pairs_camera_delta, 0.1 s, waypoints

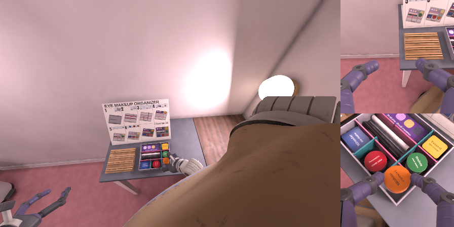R -23 281 673, -50 20 84, 64 -57 51, 35, tips 0 -26 146, 0 25 146. L -411 283 409, -8 -14 99, 99 -8 7, 52, tips 0 34 146, 0 -34 146. Base. Head -41 48. Camera 754, 0 -67 -74

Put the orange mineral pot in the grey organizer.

R: position x=+0 y=+4 z=+5 rotation rx=-10.7 ry=+9.2 rz=-8.3 grip=-15 thumb thumb_x=+0 thumb_y=+9 thumb_z=-2 index index_x=+0 index_y=-14 index_z=-4 | L: position x=+0 y=+0 z=+0 rotation rx=-0.5 ry=-0.2 rz=-0.4 grip=+1 thumb thumb_x=+0 thumb_y=+0 thumb_z=+0 index index_x=+0 index_y=+0 index_z=+0 | base forward=+0 left=+0 turn_left=+0.1 | head pan=+0.2 tilt=+0.0
